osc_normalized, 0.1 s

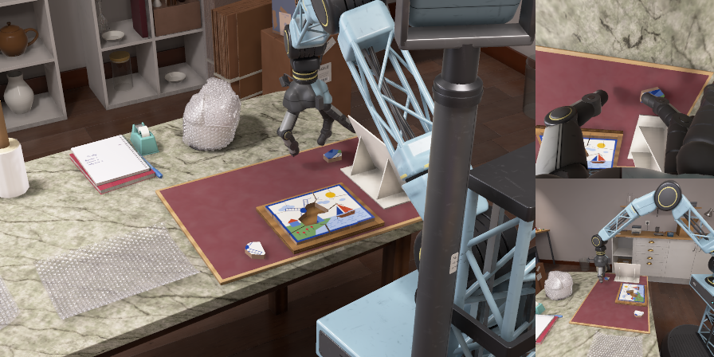R 778 -213 827, -1 -4 -100, -6 -100 4, 57, tips 0 -41 176, 30 125 157, 0 39 178, -30 123 159. Base. Camera -690 913 1878, 70 -48 -53, -57 -82 -2

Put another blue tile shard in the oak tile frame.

[-0.042, -0.109, -0.004, 0.010, 0.000, 0.040, 0.24, 0.000, 0.000, 0.000, 0.000, 0.000, 0.000, 0.000, 0.000, 0.000, 0.000, 0.000, 0.000, 0.000, 0.000, 0.000]
